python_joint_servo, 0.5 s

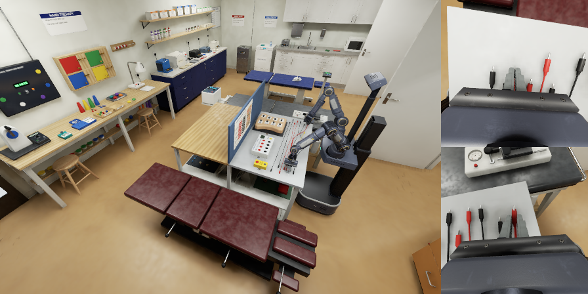R joints -7 37 -11 125 -76 61 -18, 342 -360 46, -8 -70 -71, -99 11 0, 11. L joints 28 35 -7 94 -50 39 -83, 423 528 16, -2 34 -94, 100 5 0, 2. Torso joints 522. Base. Camera 474 1802 1270, 34 -69 -64, -90 -43 -2
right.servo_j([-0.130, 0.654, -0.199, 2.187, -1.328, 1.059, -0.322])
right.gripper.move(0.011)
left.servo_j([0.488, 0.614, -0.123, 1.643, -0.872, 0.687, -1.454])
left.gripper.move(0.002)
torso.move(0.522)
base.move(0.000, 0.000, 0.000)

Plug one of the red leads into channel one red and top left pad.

right.servo_j([-0.207, 0.662, -0.143, 2.165, -1.220, 1.134, -0.323])
right.gripper.move(0.000)
left.servo_j([0.572, 0.632, -0.103, 1.560, -0.832, 0.686, -1.567])
left.gripper.move(0.022)
